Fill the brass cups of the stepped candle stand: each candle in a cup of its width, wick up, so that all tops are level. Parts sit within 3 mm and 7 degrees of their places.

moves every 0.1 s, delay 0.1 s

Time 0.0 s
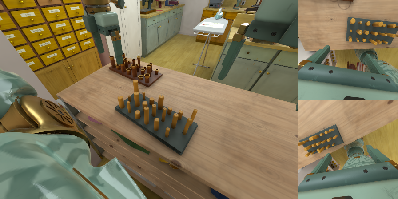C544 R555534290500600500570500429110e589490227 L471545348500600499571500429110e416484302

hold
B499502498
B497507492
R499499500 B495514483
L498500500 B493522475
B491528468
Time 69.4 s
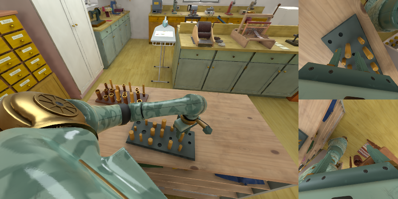C544 R617564219500600500570500429110e615521148 L547633323499600500413500450028e476594326

hold
L499493500
L499483500
L498470502
L496458506
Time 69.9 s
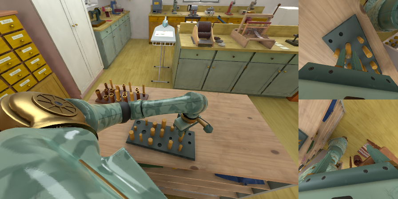C544 R617564219500600500570500429110e615521148 L547629323499600500413500450018e476592328

L488455514500500500500e491459532
L478460524
L470468533
L466476539
L464482540e463486507
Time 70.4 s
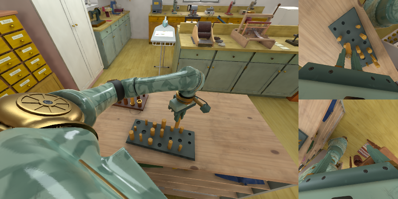C544 R617564219500600500570500429110e615521148 L538609333500600501413500450018e469575341

L464487540500500500500e465491502
L463489541e466491501
L463490541e469490500
L462490542e471491498
L462490542501499500500
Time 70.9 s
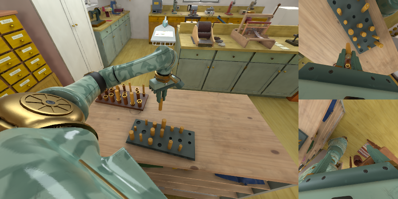C544 R617564219500600500570500429110e615521148 L519602355500600500413500451018e450568343

L463491541
L464491540
L463491540
L463491541e491495499
L463495540e497500499
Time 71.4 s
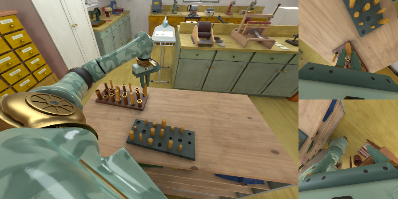C544 R617564219500600500570500429110e615521148 L498597378500600500414500450018e439563342

L463501540e502503500
L465511538
L470525534
L476537526501499501500
L485544516
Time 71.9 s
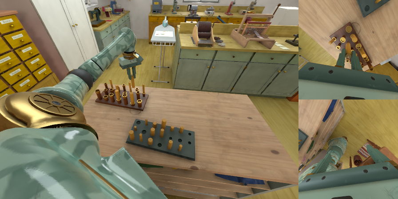C544 R617564219500600500570500429110e615521148 L480601399500600499414500450018e440566341

L493540507
L498530502
L500520500
L501511499500500500500
L501505499
